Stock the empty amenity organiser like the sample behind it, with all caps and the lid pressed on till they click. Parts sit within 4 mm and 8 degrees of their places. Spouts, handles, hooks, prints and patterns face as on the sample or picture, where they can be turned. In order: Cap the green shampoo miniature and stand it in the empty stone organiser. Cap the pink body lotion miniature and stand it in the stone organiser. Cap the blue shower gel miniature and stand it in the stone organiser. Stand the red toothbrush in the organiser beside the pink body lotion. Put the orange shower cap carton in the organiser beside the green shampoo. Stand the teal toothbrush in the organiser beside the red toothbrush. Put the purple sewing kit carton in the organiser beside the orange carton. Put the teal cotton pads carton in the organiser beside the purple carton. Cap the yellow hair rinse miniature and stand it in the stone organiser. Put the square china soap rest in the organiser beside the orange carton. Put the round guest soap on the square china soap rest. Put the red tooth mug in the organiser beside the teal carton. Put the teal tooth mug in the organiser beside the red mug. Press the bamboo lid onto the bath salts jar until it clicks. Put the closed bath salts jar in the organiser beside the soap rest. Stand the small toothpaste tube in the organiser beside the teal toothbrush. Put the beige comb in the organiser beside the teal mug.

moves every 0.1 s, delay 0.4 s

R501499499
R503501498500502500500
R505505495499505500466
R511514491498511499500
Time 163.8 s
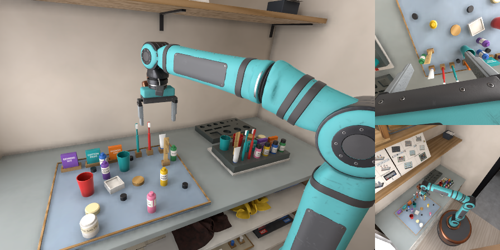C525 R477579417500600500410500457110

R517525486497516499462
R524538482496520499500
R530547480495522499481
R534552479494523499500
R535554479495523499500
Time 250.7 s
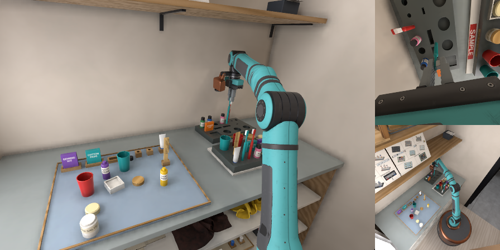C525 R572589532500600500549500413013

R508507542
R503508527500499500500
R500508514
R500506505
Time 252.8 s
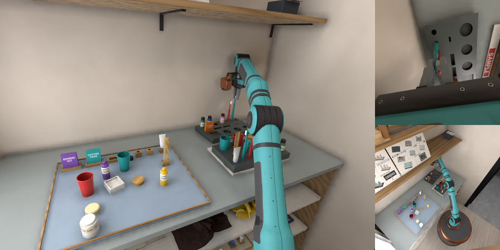C525 R583594558500600500550500413013

R499506498
R499506498
R500506498
R500505498
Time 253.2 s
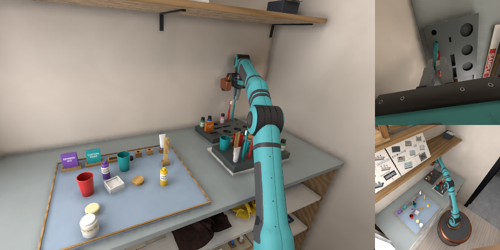C525 R583596558500600500550500413013

R500505499
R499505499
R499505499
R499505498
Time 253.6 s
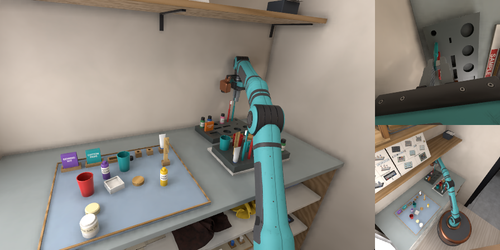C525 R583598558501600500549499413013

R500504498
R500503498
hold
hold
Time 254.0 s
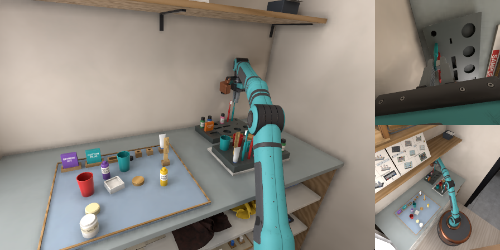C525 R583600558501600500549499413013

R499499499500500500510
R499499499500500500509
hold
R500492498
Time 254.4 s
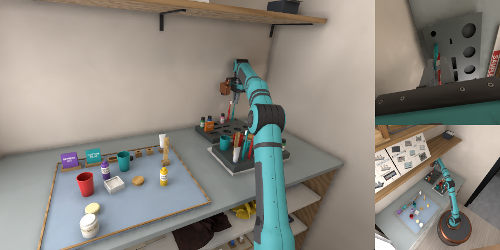C525 R583602558501600500549499413013

R500484498
R498469497
R494456495
R483450488
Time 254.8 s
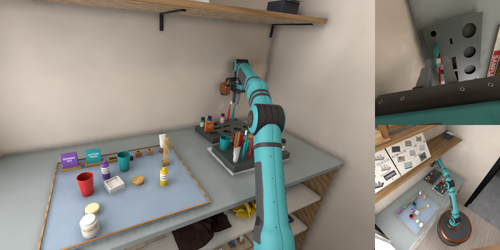C525 R583602558501600500549499413022

R470454478
R456466468
R446477461
R441489458
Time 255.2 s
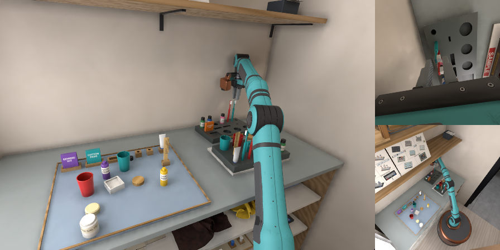C525 R581590557501600500549500413022

R439498458
R439504458
R439506457
R439507457
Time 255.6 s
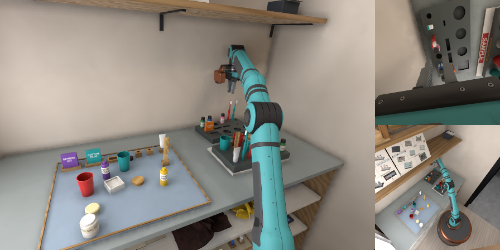C525 R566581546501600500549499413022

R439508457
R439508458500501501500
R439509458
R439508458
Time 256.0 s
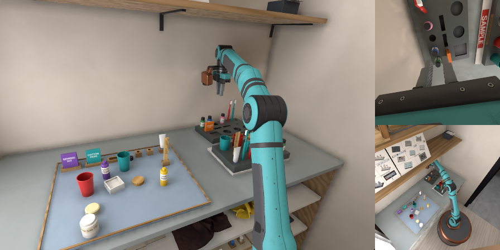C525 R549583534501600500549499413022

R438508458
R438509459500501501500
R438509459
R438509460
